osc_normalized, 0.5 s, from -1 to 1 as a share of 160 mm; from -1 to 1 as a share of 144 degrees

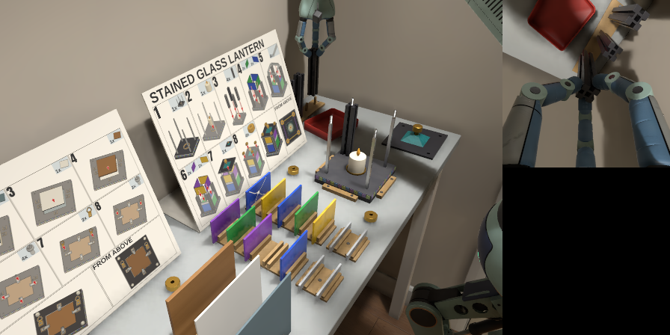R 534 -293 978, 0 0 -100, 99 -16 0, 17, tips 0 -14 146, 16 8 147, -16 8 146. Base. Camera 158 774 1396, 39 -71 -58, -89 -46 -3

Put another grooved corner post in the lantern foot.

[-0.370, 0.505, 0.275, -0.001, -0.003, 0.000, 0.97, 0.000, 0.000, 0.000, 0.000, 0.000, 0.000, 0.006, 0.007, 0.000, 0.000, 0.000, 0.000]
